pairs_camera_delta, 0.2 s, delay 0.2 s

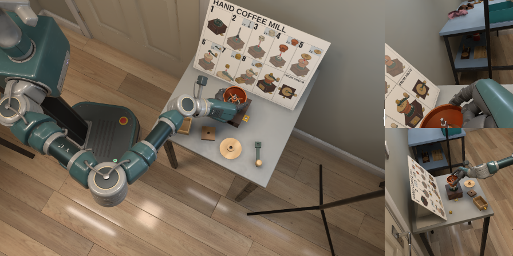R 142 -104 1218, 42 -43 80, 84 52 -17, 50, tips 15 4 125, 15 92 127, 6 45 62, -11 42 56, -22 42 51. Base. Camera 1283, -2 -29 -96

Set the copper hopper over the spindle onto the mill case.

position x=+0 y=+5 z=+19 grip=-15 thumb thumb_x=+1 thumb_y=+18 thumb_z=+0 index index_x=+1 index_y=-19 index_z=+1 middle middle_x=+0 middle_y=+0 middle_z=+0 ring ring_x=+0 ring_y=+0 ring_z=+0 little little_x=+0 little_y=+0 little_z=+0 | base forward=+0 left=+0 turn_left=+0.0
